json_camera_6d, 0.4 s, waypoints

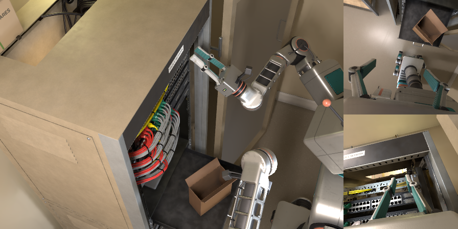R 94 -212 1311, -78 -59 -21, 41 -73 54, 32. L 262 300 1244, 6 61 79, 41 -73 54, 144. Camera 1645, -6 -62 -79
{"right": {"position": [0.094, -0.212, 1.311], "rotation": [0.472, -0.337, -0.814, 0.409, -0.734, 0.542], "gripper": 0.032}, "left": {"position": [0.262, 0.300, 1.244], "rotation": [-0.911, -0.291, 0.293, 0.409, -0.734, 0.542], "gripper": 0.144}}

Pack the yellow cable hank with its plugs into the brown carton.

{"right": {"position": [0.094, -0.209, 1.309], "rotation": [0.118, -0.098, -0.988, 0.547, -0.824, 0.146], "gripper": 0.032}, "left": {"position": [0.262, 0.300, 1.244], "rotation": [-0.911, -0.291, 0.293, 0.409, -0.734, 0.542], "gripper": 0.144}}
